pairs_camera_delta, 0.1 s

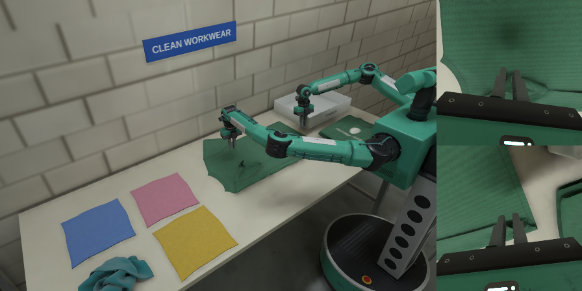R 520 -127 1724, 12 90 43, 94 -24 25, 12. L 79 8 1576, 10 85 52, 92 -27 28, 12. Base. Camera 1025, -5 -81 -58

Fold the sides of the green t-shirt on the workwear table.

R: position x=+7 y=+6 z=-9 rotation rx=+1.6 ry=+5.5 rz=+3.7 grip=-4 | L: position x=+9 y=+5 z=-9 rotation rx=+1.0 ry=+4.9 rz=+3.5 grip=-4 | base forward=+0 left=+0 turn_left=+0.0
